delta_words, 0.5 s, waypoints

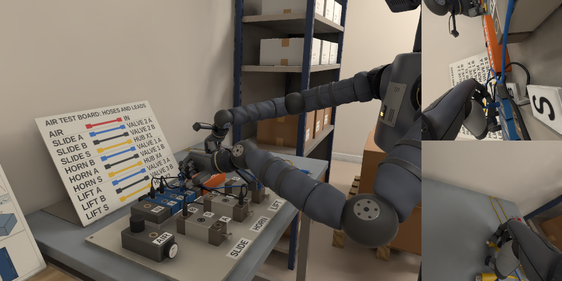R -1 415 1248, 0 100 0, -33 0 94, 0, tips 18 36 104, 19 56 106, 6 43 71, -10 40 63, -21 39 57. L -90 345 811, -82 55 -16, 24 7 -97, 0, tips 14 -35 106, 18 -55 109, 7 -45 63, -10 -42 56, -22 -42 51. Base. Camera 1251, 0 25 97, 100 0 0

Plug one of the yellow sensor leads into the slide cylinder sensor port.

R left 2 down 1 near 1 tipaway 0t503519490i504481489m500500495r500500495l500501497 L left 1 up 1 away 1 tipnear 1 tipright 1t505480487i505522484m500500500r500500500l501500500 B500500500
